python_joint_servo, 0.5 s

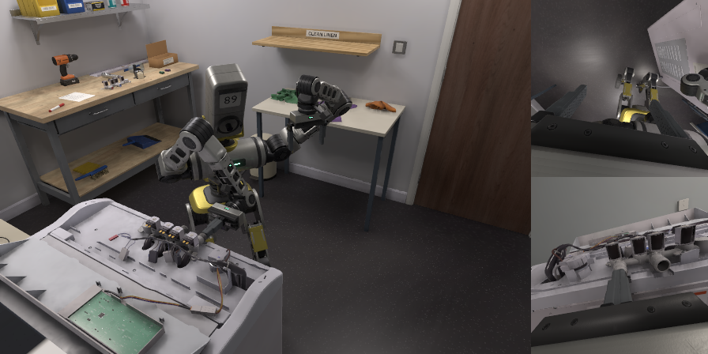R joints 139 -15 -139 121 -93 107 -19, 410 -168 16, 61 -79 0, -79 -61 0, 0. L joints 162 54 -110 107 -37 115 -122, 259 240 173, 0 0 -100, 0 -100 0, 110. Torso joints 292. Base. Camera 1273 -297 726, -80 30 -52, 36 93 -2
right.servo_j([2.434, -0.253, -2.421, 2.116, -1.622, 1.860, -0.335])
right.gripper.move(0.000)
left.servo_j([2.830, 0.935, -1.915, 1.871, -0.648, 2.006, -2.121])
left.gripper.move(0.110)
torso.move(0.292)
base.move(0.000, 0.000, 0.000)

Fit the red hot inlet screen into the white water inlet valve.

right.servo_j([2.428, -0.223, -2.472, 2.118, -1.672, 1.828, -0.347])
left.servo_j([2.823, 0.925, -1.916, 1.865, -0.649, 2.002, -2.123])
